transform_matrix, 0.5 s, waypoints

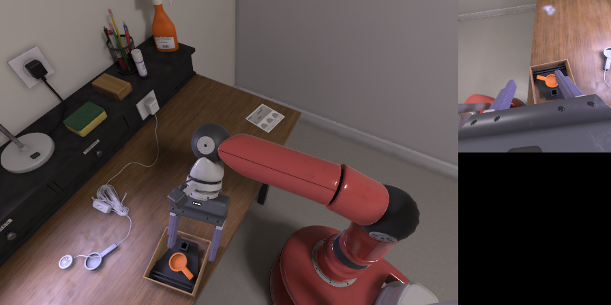R 347 366 122, -32 63 -71, 89 46 0, 80. Camera 188 413 662, 41 -41 -81, -72 -69 -1
matrix: -0.325 0.889 -0.323 0.347 0.630 0.458 0.628 0.366 0.706 0.001 -0.708 0.122; gripper: 0.080

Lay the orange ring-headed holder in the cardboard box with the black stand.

done
